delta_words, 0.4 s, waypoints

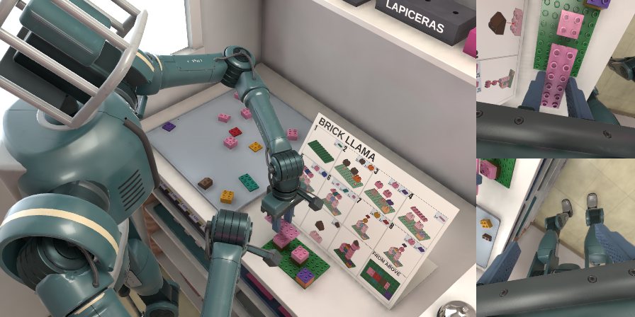R -29 905 585, -6 96 26, -8 26 -96, 110. L 103 1027 791, 0 100 0, -74 0 -67, 30. Base. Camera 1120, -1 71 71, 100 1 0

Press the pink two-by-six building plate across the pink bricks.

R right 0 ccw 1 L right 24 down 21 near 32 tipaway 0 close 30 B500500500
